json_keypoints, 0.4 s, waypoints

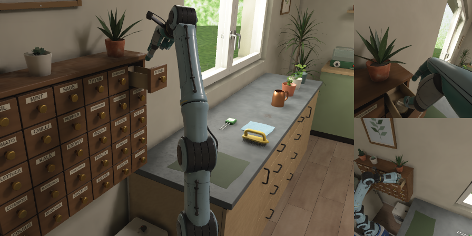R 655 -296 637, 55 2 -83, 48 -83 29, 32, tips 18 22 148, 17 90 149, 7 52 86, -12 48 74, -26 48 67. Camera -91 712 886, 48 -79 -39, -85 -53 3
{"arm": {"points": [589.2, -299.3, 736.8, 643.1, -275.0, 629.2, 667.7, -317.9, 644.3], "thumb": [17.7, 21.8, 148.1], "index": [17.4, 90.3, 149.3], "middle": [7.4, 52.3, 86.1], "ring": [-11.9, 48.3, 73.6], "little": [-25.9, 47.7, 66.9]}}

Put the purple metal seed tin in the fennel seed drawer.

{"arm": {"points": [511.7, -292.7, 758.0, 600.4, -275.3, 675.0, 609.9, -323.2, 691.0], "thumb": [17.5, 21.9, 148.1], "index": [17.4, 90.1, 149.3], "middle": [7.3, 51.9, 87.6], "ring": [-11.9, 48.3, 76.4], "little": [-25.1, 47.4, 70.5]}}
